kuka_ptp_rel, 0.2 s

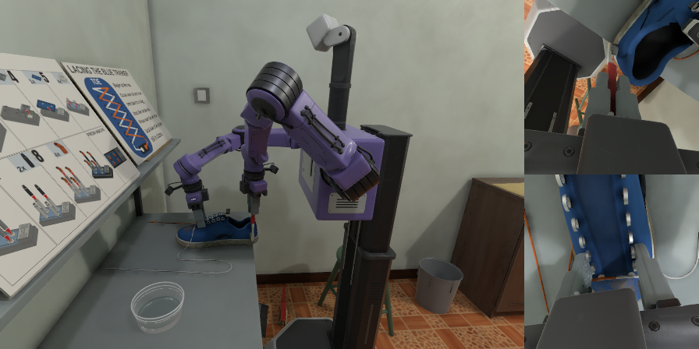R joints 89 18 81 80 -48 -105 -92, 497 -35 84, -18 -2 -98, -10 100 0, 47. L joints 137 17 56 130 -46 -54 131, 309 12 150, 1 -11 -99, 47 -88 10, 9. Torso joints 738. Base. Camera 321 885 567, -4 -95 -31, -100 4 2

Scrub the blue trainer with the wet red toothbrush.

R: GRIP(37.1)
L: PTP_REL {A1 -3.45, A2 1.70, A3 0.50, A4 -3.97, A5 0.25, A6 -3.86, A7 -8.91}
L: GRIP(0.0)
